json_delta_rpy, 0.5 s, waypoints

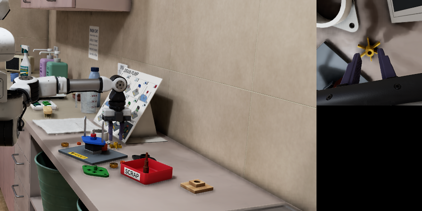R 765 285 956, 1 0 -100, 98 -19 1, 31. Base. Camera -60 -1390 1434, 51 84 -18, 86 -51 6

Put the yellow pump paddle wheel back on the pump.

{"arm": {"position": {"x": 0.2, "y": 0.0, "z": -14.7}, "rotation": {"roll": 0.0, "pitch": -0.1, "yaw": 0.2}}}
